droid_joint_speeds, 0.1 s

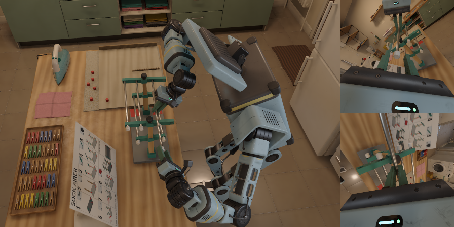R joints 147 2 -91 99 -94 89 6, 462 77 341, 58 1 -82, 82 2 58, 9. L joints 52 48 11 106 -54 82 -98, 455 297 342, 19 -98 -12, -58 -1 -82, 38. Torso joints 417. Base. Camera 532 995 1384, -9 -65 -76, -99 12 2

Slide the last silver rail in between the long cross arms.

[0.00, 0.00, 0.00, 0.01, 0.00, 0.00, 0.01, 1.00, -0.03, -0.03, 0.01, 0.04, 0.00, -0.04, 0.00, 0.66, 0.000, 0.000, 0.000, 0.00]
